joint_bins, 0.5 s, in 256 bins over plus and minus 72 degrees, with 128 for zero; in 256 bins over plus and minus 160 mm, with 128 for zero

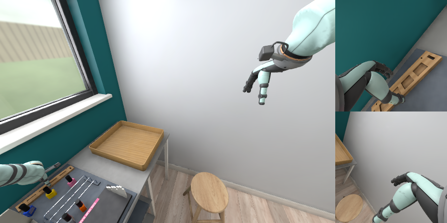R joints 118 73 -75 99 -120 103 -158, 495 -199 558, 0 0 -100, 100 0 0, 81, tips 13 -10 103, 18 89 104, 3 90 105. L joints 51 82 -110 57 75 -26 106, 342 745 52, 0 0 -100, -28 -96 0, 56, tips 12 -5 105, 18 -73 105, 4 -74 106. Torso joints 303. Base. Head 9 27. Camera 120 16 696, 85 14 -51, 16 -99 -1

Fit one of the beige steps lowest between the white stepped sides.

128 128 128 128 128 128 128 255 128 128 128 128 128 128 128 128 128 122 119 129 117 131 132 127 178 128 128 128 128 128 128 128 128 128 128 128 128 128 128 128
